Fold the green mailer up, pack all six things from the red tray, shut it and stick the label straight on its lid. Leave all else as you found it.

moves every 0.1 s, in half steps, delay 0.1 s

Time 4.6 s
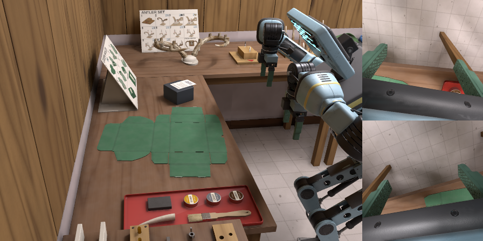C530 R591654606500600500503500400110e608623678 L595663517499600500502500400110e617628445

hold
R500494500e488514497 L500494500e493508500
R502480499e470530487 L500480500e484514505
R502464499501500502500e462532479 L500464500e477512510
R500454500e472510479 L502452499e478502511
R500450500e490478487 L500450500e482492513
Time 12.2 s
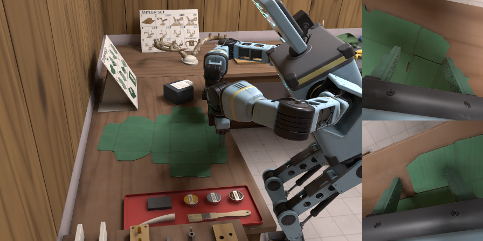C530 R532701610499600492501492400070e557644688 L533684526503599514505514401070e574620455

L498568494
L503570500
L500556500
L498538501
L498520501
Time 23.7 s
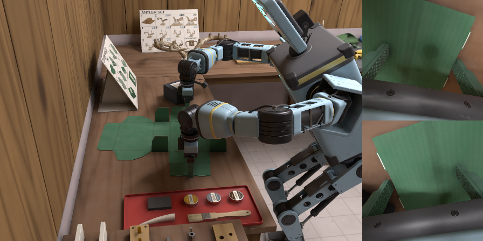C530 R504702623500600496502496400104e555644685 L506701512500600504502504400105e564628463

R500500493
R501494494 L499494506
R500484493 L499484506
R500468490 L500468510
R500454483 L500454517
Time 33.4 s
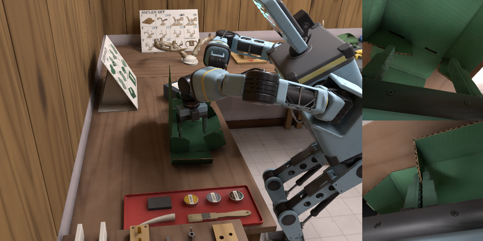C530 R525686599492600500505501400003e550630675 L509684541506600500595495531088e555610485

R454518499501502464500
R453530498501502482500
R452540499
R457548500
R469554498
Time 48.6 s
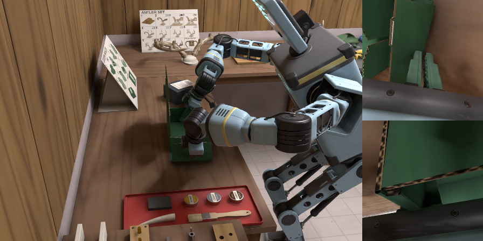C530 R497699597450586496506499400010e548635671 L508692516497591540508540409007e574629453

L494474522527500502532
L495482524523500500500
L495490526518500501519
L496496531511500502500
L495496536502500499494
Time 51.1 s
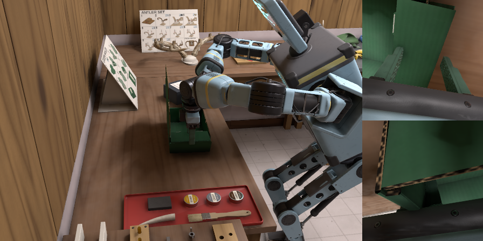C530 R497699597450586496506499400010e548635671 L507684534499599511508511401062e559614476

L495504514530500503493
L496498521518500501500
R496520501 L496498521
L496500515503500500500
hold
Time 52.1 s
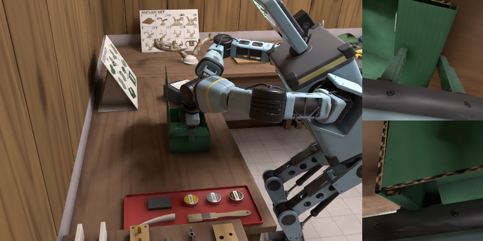C530 R497699597450586496506499400010e548635671 L506684542495598520508521403051e559617473

L484538492478496534500
L479536488479496538479
L476534485481496537500e496496511
L478530487484498535470e493508508
L481526484487500532500e496514498
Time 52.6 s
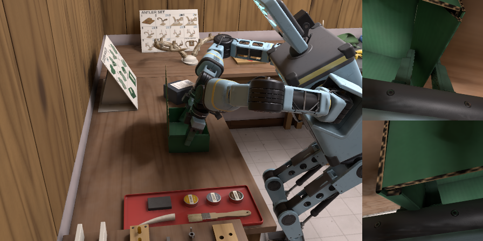C530 R496699597450586497505500400010e548635671 L502692539463593500509503400024e558613477

L483526488495500526500e497524490
L485524494499498516500e497520492
Le494514502
hold
hold
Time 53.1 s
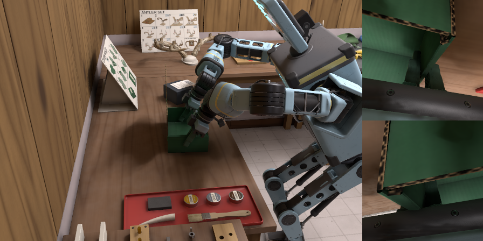C530 R496699597450586498505500400010e548635670 L501693537449586497507500400009e559615475

L488522497
hold
L488524497498496501507
L489536498
L487552500500496503507
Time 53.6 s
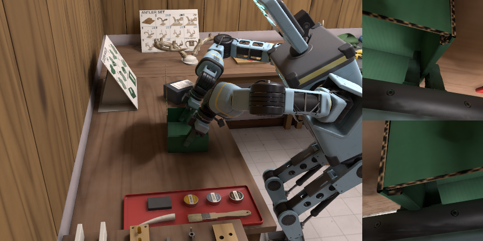C530 R496699597450586498505500400010e548635670 L501693537449586497507500400009e558615476

L491556502499496498507
L496554501499498496507
L497542502
L496538501
hold
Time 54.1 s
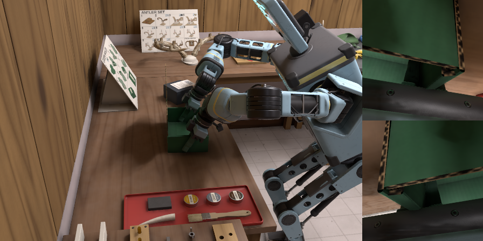C530 R496699597450586497505500400010e548635670 L500698537450586496508500400010e557618476

hold
R498500497 L498504501
R499482498500500500500 L500482500500500500500
R499478498 L498476501
hold
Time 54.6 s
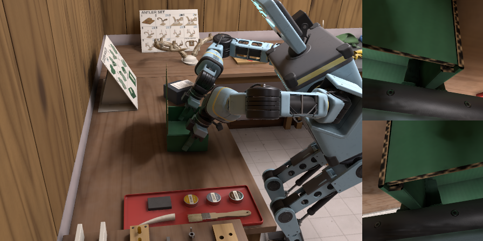C530 R496697597449586497505500400010e548634671 L500697537450586497508500400010e557618476

L501496502
hold
R500500500
B501504500
B502510499
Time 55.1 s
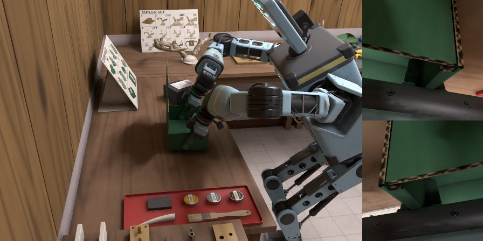C530 R496696597449586497506500400009e548633671 L500696537450586496508500400010e558617476

B504517498
B506523498
B508528498
B508531498
B508533497
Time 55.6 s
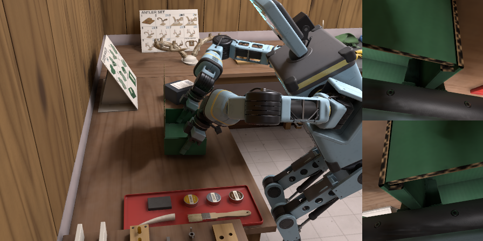C530 R494696586449586497505500400009e546633662 L497696527450586497507500400010e555617466

B509533497
B508531497
B507527498
B506522498
B504516499
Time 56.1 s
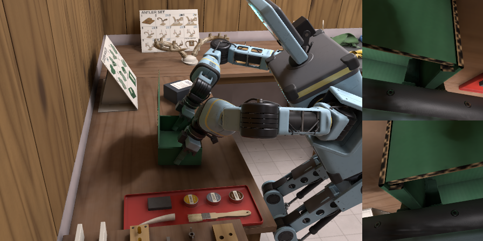C530 R489696571449586498504500400009e543633645 L492696511450586497506500400010e549617450

B503510499
hold
hold
hold
hold
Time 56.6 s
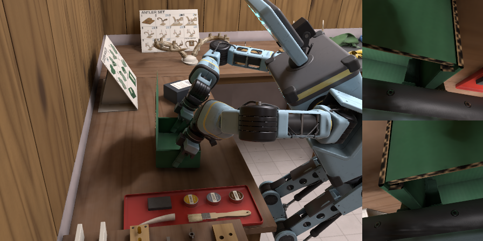C530 R488696568450586498504500400009e541633641 L491696508450586497506500400010e547617445

hold
hold
hold
R500512500500500500490 L500512500500500500490
R500522500500500500516 L500522500500500500516
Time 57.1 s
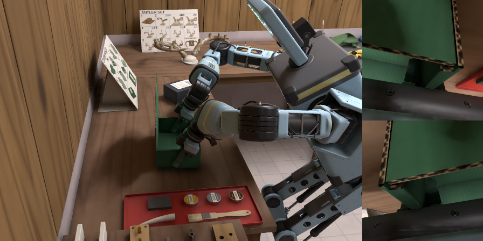C530 R488696568449586498504500400009e542633641 L491696508450586497505500400010e548617445

R500516500 L500516500
hold
hold
R504498502500500500503 L504496499500500500503
R520460507501498494500 L528454501501498494500
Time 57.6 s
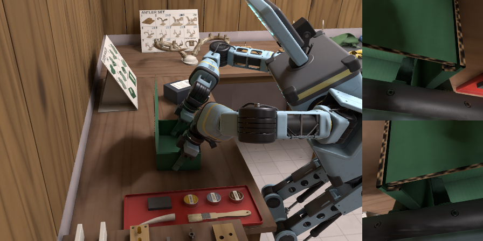C530 R488699568450587498504500400029e541635641 L491698508450587498505500400029e547618445

R537416512500498490503 L550406500499498488515
R543396520495506484500 L555394473500498483500e545462451
R539404528488518474503 L547412439500496480524e553484435
R521430534476534465500 L522448403500496477500
R505454544469550458504 L498482381502496473512e552534426
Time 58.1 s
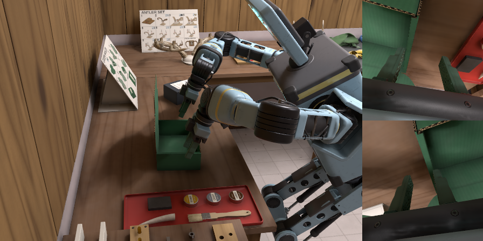C530 R498677573464593495495493400034e546625647 L503676500462592497508500400065e556611436

R498466547466556455500 L465512381503496470500e529550448
R495468544465556457503 L439532393503496470500e498540487
R493470540466554458500 L427538407501496472500e477528512
R493470538467552460503 L427536417502496473500e464522529
R493468538467552460500 L437532430500496477500
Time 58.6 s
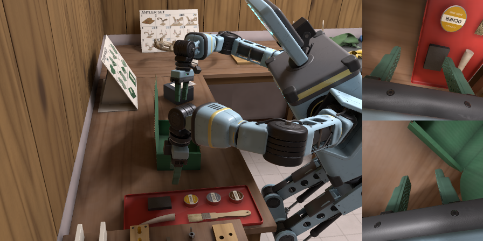C530 R497667585496596473440476423045e550626656 L490682470489599499511501401069e561620426

R493466540467556457504 L451524445500496483500
R491462542466558458500e519506528 L470514467500498490500
R490464540466556458500
R491468534469548463500 L499500498
R492478526477536472500
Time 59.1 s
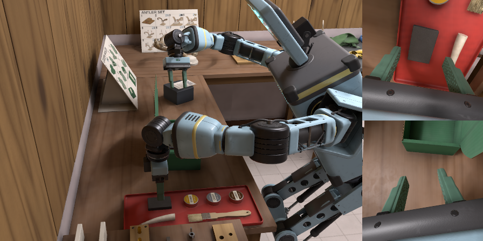C530 R494657595511581442405492471048e555629663 L481686460500600500513500401069e553624434

R495486514488520484500
R498496504495508494500
hold
hold
hold
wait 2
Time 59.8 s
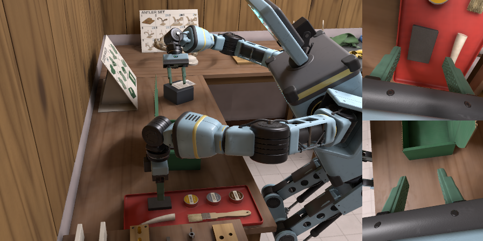C530 R493655598510574434401500485048e557631666 L481686460500600500513500401069e553624434

R500498500
hold
hold
L497536502
L494570502
R500500500 L494570502
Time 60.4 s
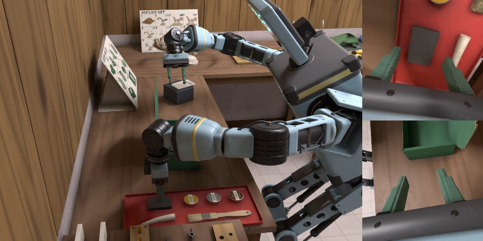C530 R494654598510574434401500485048e557631666 L480689460500600500513500401069e553625434

L496546501
L498522501
L501506502500500500460
L500500500500500500460
L500500500500500500460
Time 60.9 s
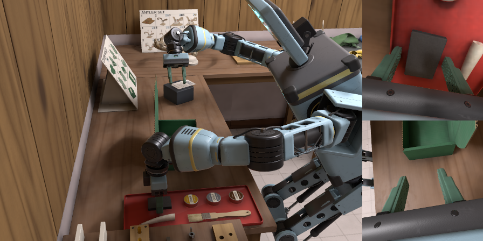C530 R494654598510574434401500485048e557631666 L480700461500600500513500401060e551631435

L500500500500500500460
L500500500500500500490
L500500500500500500490
L501492502500498500490
L512450509500488500500
L523408518500474500500
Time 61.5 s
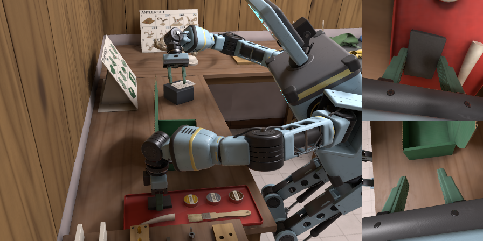C530 R493655598510574434401500485048e557631666 L480698461500600500515500401049e551630435

L544410532500450500500
L562438546499428498500e532454479
L568456554500420497500e528458484
R500500500 L570464560502418499500
L564470572502420499500
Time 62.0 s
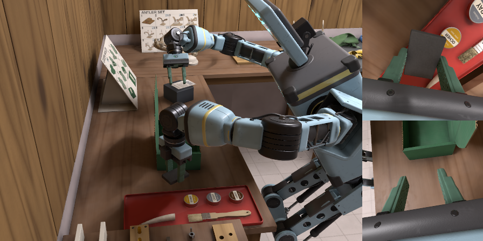C530 R494655598510574434401500485048e557631666 L494679472499600500567500426049e558618430

L553476587500422497500
L534486607500430497500e470468550
L513498620500442500500e457470570
L500506626500454500500e449480586
L492508626500460500500e448488597
